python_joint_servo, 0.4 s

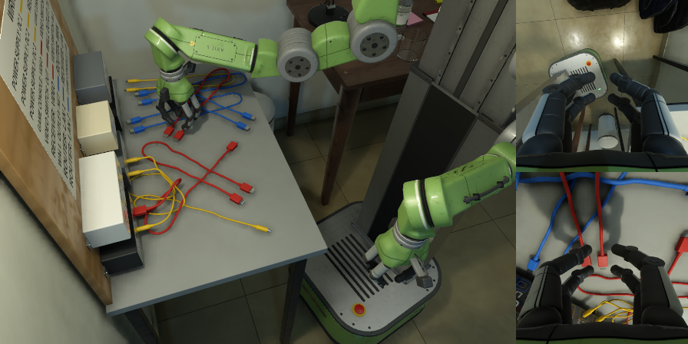R joints 34 -9 65 48 133 130 -22, 442 -445 51, 0 0 -100, -52 86 0, 27, tips 18 -21 147, 18 22 147, -18 21 147, -18 -21 147. L joints 0 -64 66 103 132 133 -70, 278 197 51, 0 0 -100, 94 -35 0, 20, tips 18 18 147, 18 -18 147, -18 -18 147, -18 18 147. Torso joints 692. Base. Camera 708 364 841, -34 -53 -78, -84 54 0
right.servo_j([0.600, -0.162, 1.136, 0.830, 2.326, 2.264, -0.391])
right.gripper.move(0.027)
right.move_thumb(0.018, -0.021, 0.147)
right.move_index(0.018, 0.022, 0.147)
right.move_middle(-0.018, 0.021, 0.147)
right.move_ring(-0.018, -0.021, 0.147)
left.servo_j([0.009, -1.111, 1.152, 1.794, 2.296, 2.315, -1.220])
left.gripper.move(0.020)
left.move_thumb(0.018, 0.018, 0.147)
left.move_index(0.018, -0.018, 0.147)
left.move_middle(-0.018, -0.018, 0.147)
left.move_ring(-0.018, 0.018, 0.147)
torso.move(0.692)
base.move(0.000, 0.000, 0.000)

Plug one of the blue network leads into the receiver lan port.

right.servo_j([0.516, -0.056, 1.062, 0.724, 2.161, 2.324, -0.178])
right.gripper.move(0.031)
right.move_thumb(0.018, -0.023, 0.147)
right.move_index(0.018, 0.024, 0.147)
right.move_middle(-0.018, 0.023, 0.147)
right.move_ring(-0.018, -0.023, 0.147)
left.servo_j([0.008, -1.110, 1.152, 1.793, 2.296, 2.315, -1.220])
left.move_thumb(0.018, 0.017, 0.147)
left.move_middle(-0.018, -0.017, 0.147)
